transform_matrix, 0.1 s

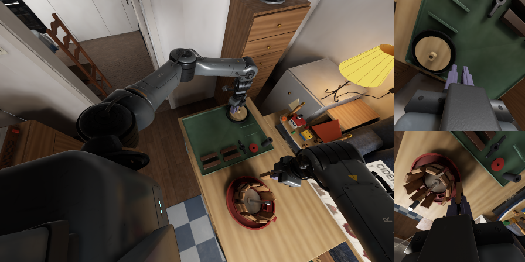R 516 29 249, 0 0 -100, 63 78 0, 11. L 553 439 144, 3 -8 -100, -93 -38 0, 14. Base. Camera 180 59 824, 14 42 -90, 95 -32 0
right matrix: -0.780 0.625 0.001 0.516 0.625 0.780 0.002 0.029 0.000 0.002 -1.000 0.249; gripper: 0.011
left matrix: 0.377 -0.926 0.027 0.553 -0.923 -0.378 -0.077 0.439 0.081 0.004 -0.997 0.144; gripper: 0.014
base: 0.000 0.000 0.000

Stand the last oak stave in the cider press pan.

right matrix: -0.606 0.796 0.002 0.532 0.796 0.606 0.001 0.008 0.000 0.002 -1.000 0.241; gripper: 0.000
left matrix: 0.370 -0.929 0.005 0.561 -0.929 -0.370 -0.005 0.451 0.006 -0.002 -1.000 0.103
